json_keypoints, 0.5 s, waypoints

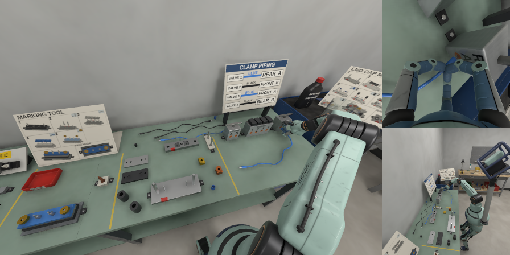R 467 -580 39, 56 -3 -83, 39 -87 30, 1, tips 0 -9 134, 5 3 129, -8 7 135. Base. Head -15 45. Camera 49 189 673, 68 -18 -71, -26 -97 0
{"arm": {"points": [400.2, -576.1, 138.5, 463.2, -570.9, 36.0, 471.5, -589.3, 42.3], "thumb": [0.0, -8.9, 134.0], "index": [5.1, 3.3, 129.4], "middle": [-8.0, 7.2, 134.6]}, "base": [0.0, 0.0, 0.000], "head": [-0.260, 0.785]}

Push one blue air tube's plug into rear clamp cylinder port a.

{"arm": {"points": [399.3, -575.5, 127.1, 481.2, -571.2, 38.9, 487.6, -588.6, 46.3], "thumb": [0.0, 3.1, 125.0], "index": [-2.7, -1.6, 123.4], "middle": [7.1, -3.7, 121.6]}, "base": [0.2, 0.3, 0.000]}
